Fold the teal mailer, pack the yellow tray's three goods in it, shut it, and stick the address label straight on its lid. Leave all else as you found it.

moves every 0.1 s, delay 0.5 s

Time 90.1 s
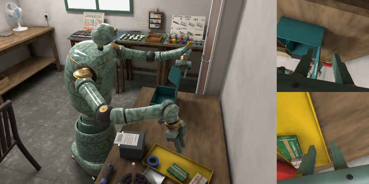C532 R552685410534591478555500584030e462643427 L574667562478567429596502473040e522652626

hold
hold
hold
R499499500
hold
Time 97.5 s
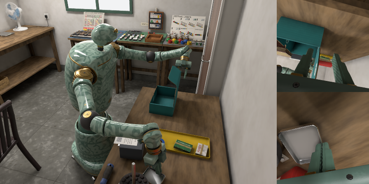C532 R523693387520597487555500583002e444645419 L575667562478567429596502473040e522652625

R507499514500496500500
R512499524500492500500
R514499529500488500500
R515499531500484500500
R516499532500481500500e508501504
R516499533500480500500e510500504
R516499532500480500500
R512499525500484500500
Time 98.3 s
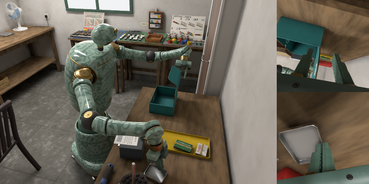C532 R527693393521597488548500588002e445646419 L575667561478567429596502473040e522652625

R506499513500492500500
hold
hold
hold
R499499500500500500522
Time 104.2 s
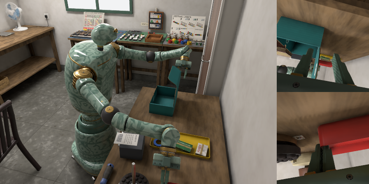C532 R526687364485564425598500481003e466647431 L575667562478567429596502473040e522652625

R500499501
hold
hold
R499499500500500500528
hold
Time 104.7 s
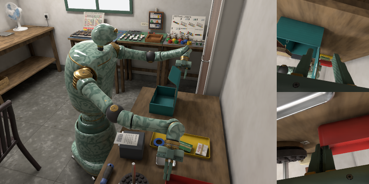C532 R530687373481564426597500475003e471648436 L575667562478567429596502473040e522652625

hold
hold
hold
hold
R500497502
R502481510e498492496
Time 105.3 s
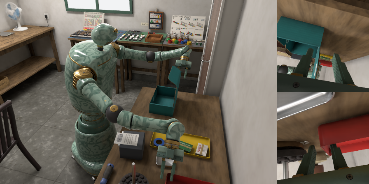C532 R530687373481564426597500475030e471648435 L575667562478567429596502473040e522652625

R505467520501497501500e495488493
R505468530504488503500e484493486
R504480537507479504500e475500481
R501493538509473505500e470502479
R500501537510471506500
R500504537511470507500
R500505538511469507500
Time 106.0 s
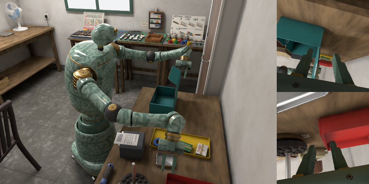C532 R531679379483565426598501479030e470646434 L575667562478567429596502473040e522652625

R500505538511469506500
R499505539511469506500
R499505539511470506500
R498505540511470507500
R498504540511469507500
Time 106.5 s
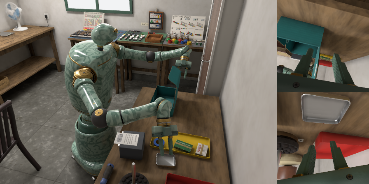C532 R532676399512576436595510529030e456646424 L575667562478567429596502473040e522652625

R497504540511469506500
R497504541511469506500
R497503538511471506500
R497502525507481504500
hold
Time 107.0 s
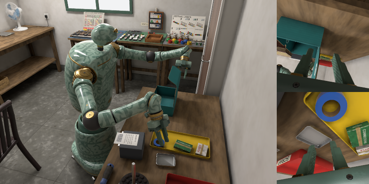C532 R532679419531588463564510576030e447646420 L575667562478567429596502473040e522652625

R499499502501499500500
R500499500
R499501500
R497512499
R495523499
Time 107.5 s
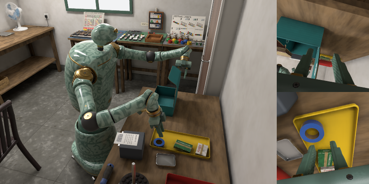C532 R530680435533594491524501597030e445647420 L575667562478567429596502473040e522652625

R495523499
R497516499
R499511500
R500510500
R500506500
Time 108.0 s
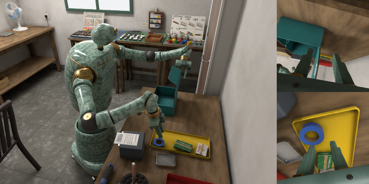C532 R530684435533594492524500597030e444648420 L575667562478567429596502473040e522652625

R499502500
hold
hold
R500499500501501500497
hold
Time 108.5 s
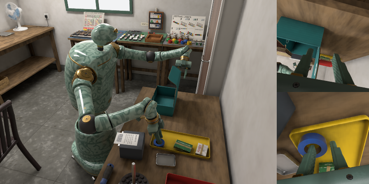C532 R529692435533594492524500597030e442651420 L575667562478567429596502473040e522652625

R500499501500500500497
R499500501
R499500500500500500497
hold
R499499500500500499497
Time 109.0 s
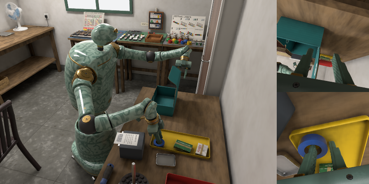C532 R529692435533594492525499597027e442652420 L575667562478567429596502473040e522652625

hold
R500499501500500500497
hold
R500500500500500500497
hold
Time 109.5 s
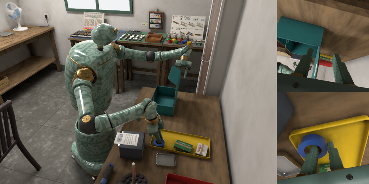C532 R529692435533594492525499597018e442652420 L575667562478567429596502473040e522652625

R499496500
R499478501
R499459506
R498455524
R496463544
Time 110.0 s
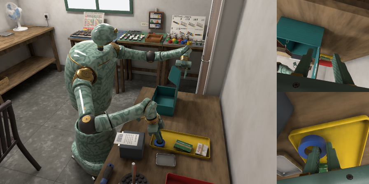C532 R529692435533594492525499597014e442652420 L575667562478567429596502473040e522652625

R496473557499501500500
R496480563
R499485565500501500500
R504488564
R510493561500501501500
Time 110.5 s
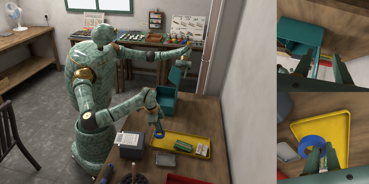C532 R528677442534594492525499597014e444647419 L575667562478567429596502473040e522652625

R516496558
R520498556
R521499555e538497540
R522500555500500499500
R522501555
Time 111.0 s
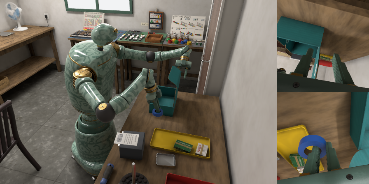C532 R528668474534594491526500596014e461640427 L575667562478567429596502473040e522652625

R523501555
R523503553e524503549
R522515542
R521529528
R520540511
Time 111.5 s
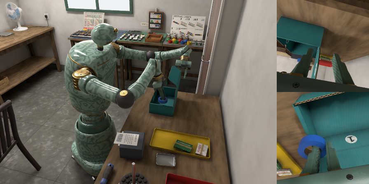C532 R539668504532594490527501596014e483635447 L575667562478567429596502473040e522652625

R516545500
R510540497
R505530497
R502516498
hold
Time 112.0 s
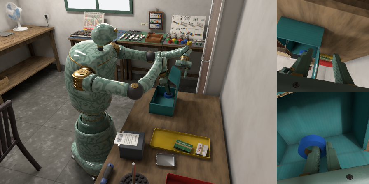C532 R551677525532594490527501596014e494638470 L575667562478567429596502473040e522652625

hold
R499499500
R499499500500500500513
hold
hold
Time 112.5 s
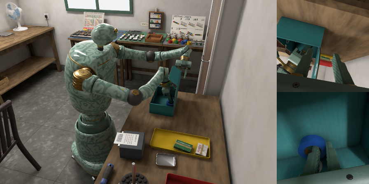C532 R555692525533594491527500596014e493650473 L575667562478567429596502473040e522652625

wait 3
R499496500
R495479501
R491461502
R483450501
R477450496
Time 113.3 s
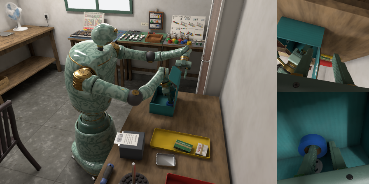C532 R555692525533594491527500596027e493650473 L575667562478567429596502473040e522652625

R474464477500501500500e492476470
R474481456500503500500e483489456
R475493443500504501500e475497448
R475497440500504501500e470499448
R475499440500504501500e466501451
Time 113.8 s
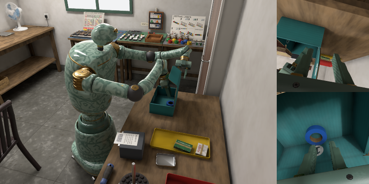C532 R550676525533594491527500596027e494641471 L575667562478567429596502473040e522652625

R476499440500504501500e462502454
R477499439500504501500e459504458
R480500439500504501500e458506463
R491504438500504501500e462509471
R503507438500504501500e470512480
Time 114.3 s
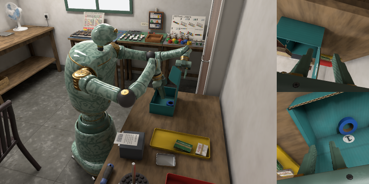C532 R537668500533594490532499595027e484635449 L575667562478567429596502473040e522652625

R516511441500504501500
R526513445499504500500
R532514448499504500500
R533514449499504499500
R534514448499504499500
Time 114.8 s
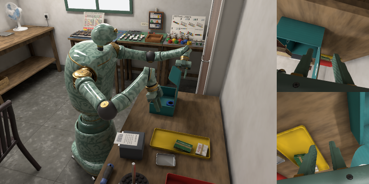C532 R529668468532594488538499592027e463638428 L575667562478567429596502473040e522652625

R532514452499503499500
R520508470
R507502489
hold
hold
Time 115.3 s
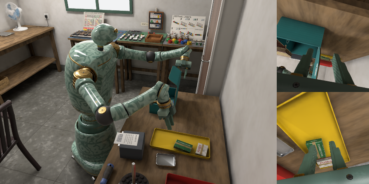C532 R544676439530594485545499589027e460644427 L575667562478567429596502473040e522652625

hold
hold
R500499501
hold
hold
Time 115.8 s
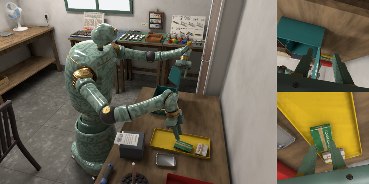C532 R551678429530594484546500589027e465646430 L575667562478567429596502473040e522652625

hold
R501503499500501500534
R502508498500502500500
R503515498
R505519497
R506520497
R506519497
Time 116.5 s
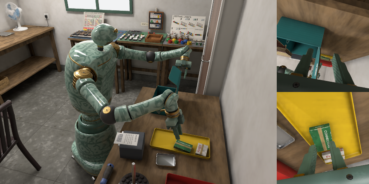C532 R552679429531594484547500589027e465646430 L575667562478567429596502473040e522652625

R504516497
R503513498
R502507499
hold
hold
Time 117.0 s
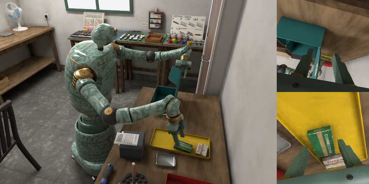C532 R554687427530594484548500588061e466649432 L575667562478567429596502473040e522652625

hold
hold
R499499500500500500497
hold
R499499501500500500497
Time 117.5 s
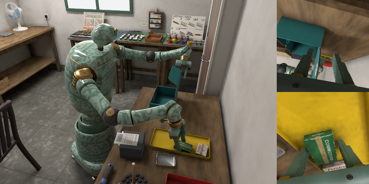C532 R556692426530594484548500588061e467651433 L575667562478567429596502473040e522652625

hold
R500499500500500500497
hold
R499499500500500500497
hold
R499496500500500500497
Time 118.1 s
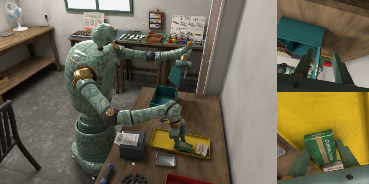C532 R556692426530594484548500588055e467651433 L575667562478567429596502473040e522652625

R499478501
R497460505
R487457520500498500500
R477466536500495500500
R469477547500493500500
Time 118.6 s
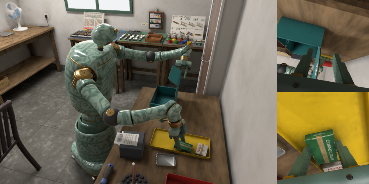C532 R556692426530594484548500588051e467651433 L575667562478567429596502473040e522652625

R465484554500492500500
R462488556501492501500
R463489557501492501500
R469489558501492501500
R476491560500493501500
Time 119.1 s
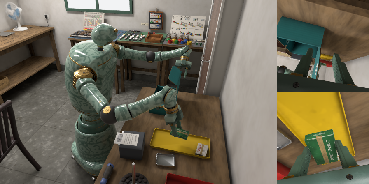C532 R549675436531594485544500590051e465646430 L575667562478567429596502473040e522652625

R488494560500495501500
R500496560
R510498559
R516499557e538495538
R518500555
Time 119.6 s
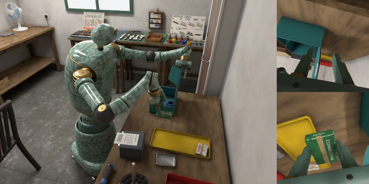C532 R532669466533594489531500595051e461641426 L575667562478567429596502473040e522652625

R518501555
R518500555
R519499555500499499500e526498548
R519500555e523501551
R518503554e519503552
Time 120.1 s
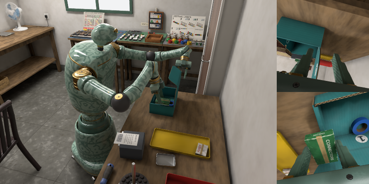C532 R535668496533594490528500596051e478635440 L575667562478567429596502473040e522652625

R515515544
R510529532
R505542517
R502546506
R500540500
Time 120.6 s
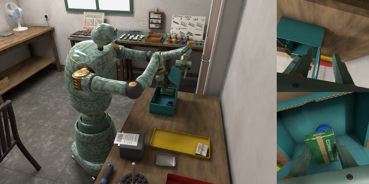C532 R545669525532594490527501596051e493633465 L575667562478567429596502473040e522652625

R499528499
R499514500
hold
hold
hold
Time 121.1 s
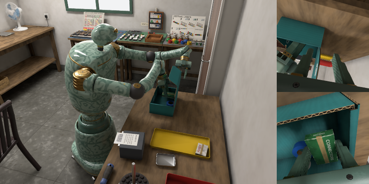C532 R549687537532594490527500596051e496643479 L575667562478567429596502473040e522652625

hold
R499499500
hold
R499499499
hold
R499499500
hold
R499499500500500500506
hold
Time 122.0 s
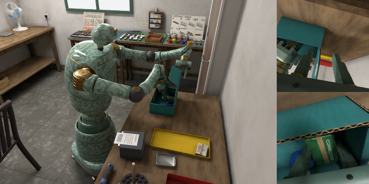C532 R549692536533594491527500596051e495649479 L575667562478567429596502473040e522652625

hold
hold
hold
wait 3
R499495500
R500474500
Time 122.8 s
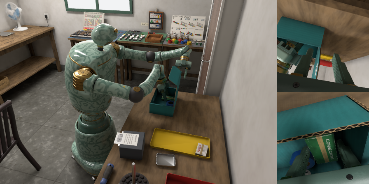C532 R549692536533594491527500596057e495649479 L575667562478567429596502473040e522652625

R499451498
R495445487500500499500
R490454472499501498500e496473474
R485472454499502498500e488486457
R481489442499502497500e480496445
R478497435499502497500e473502440
R477499434498503497500e468504442
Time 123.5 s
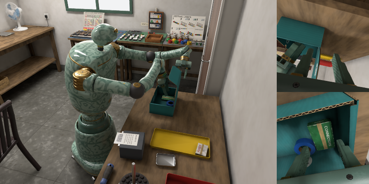C532 R548679536533594491527500596057e496642478 L575667562478567429596502473040e522652625

R477499434498503497500e463505446
R478499435498503497500e458507450
R479499434498502497500e454509454
R484500433498502497500
R499504434498503497500
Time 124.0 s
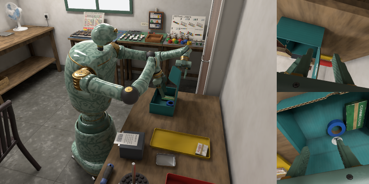C532 R540668509539592489530499595057e488635455 L575667562478567429596502473040e522652625

R515507437498503496500
R531510443498503496500
R541512448498503496500
R547513452498502496500
R549513453498502495500
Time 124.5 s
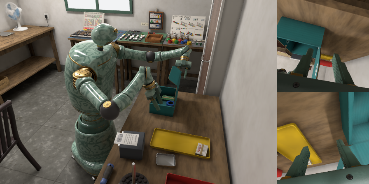C532 R531668474544588484534500594057e466639430 L575667562478567429596502473040e522652625

R549513453498502495500
R548513453498502495500
R548512454498502495500
R545511457498502495500
R529506473
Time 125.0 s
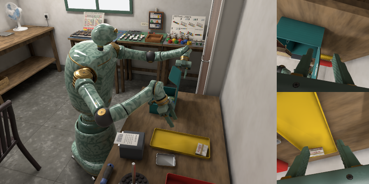C532 R550673446549585480538500593057e459647426 L575667562478567429596502473040e522652625

R511502490498501498500
hold
hold
hold
hold
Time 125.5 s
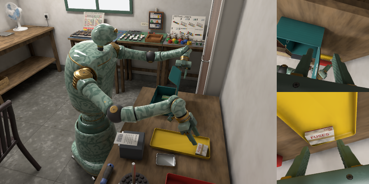C532 R574680422554581476541499591057e472649436 L575667562478567429596502473040e522652625

hold
hold
hold
R508513496500501499489
R516525492
R516524492500501500500
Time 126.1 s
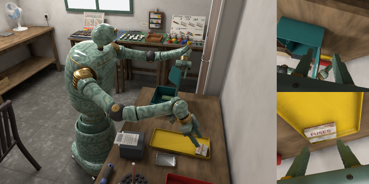C532 R575680421554580475542500591057e474648438 L575667562478567429596502473040e522652625

R510513495
R504506498
R501503499
R497503503501499502500
R492503508501497504500
R488503513502495505500
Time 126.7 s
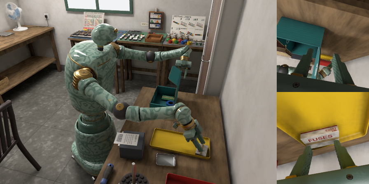C532 R580688419554580475543500590046e479649444 L575667562478567429596502473040e522652625

R485503514502495506500
R486503514503495507500
R488502512502496506500
R491496508502498506500
R493489504503499507500
